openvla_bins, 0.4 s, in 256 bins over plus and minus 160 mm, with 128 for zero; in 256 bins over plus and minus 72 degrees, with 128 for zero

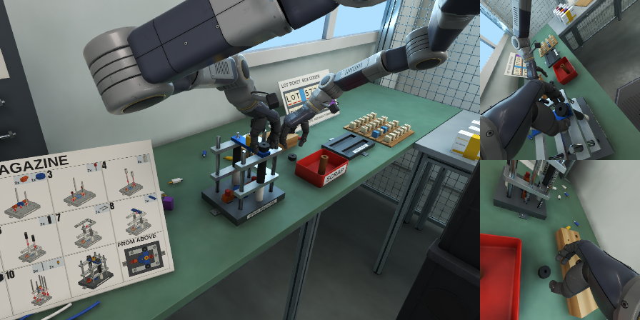R 191 -59 1170, -5 86 52, -99 4 -16, 43, tips 15 18 124, 24 76 126, 6 76 125, -10 40 66, -21 39 60. L 61 -37 854, -6 86 51, -72 32 -61, 37, tips 15 -21 125, 24 -72 125, 7 -73 125, -9 -40 64, -21 -39 58. Base. Camera 608, 5 -85 -52

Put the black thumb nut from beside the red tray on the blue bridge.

128 128 128 128 128 128 114 128 128 128 128 128 128 128 128 128 128 128 128 128 128 128 129 129 128 132 75 96 72 128 123 128 128 131 128 128 131 128 128 128 129 128 128 128 128 128 128
